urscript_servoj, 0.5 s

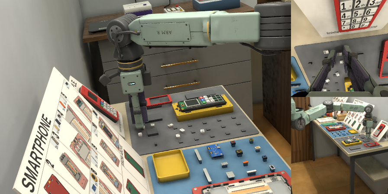R joints -35 102 96 72 77 88 -32, 848 -8 794, 0 0 -100, -6 -100 0, 20. Torso joints 557. Base. Camera 801 934 1259, 2 -92 -39, -99 4 -14
servoj([-0.6137, 1.7750, 1.6799, 1.2550, 1.3465, 1.5314, -0.5612])
rq_move(213)
set_torso([0.557])
set_base([0.000, 0.000, 0.0000])

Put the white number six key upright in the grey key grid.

servoj([-0.6120, 1.7632, 1.6889, 1.2571, 1.3559, 1.5189, -0.5635])
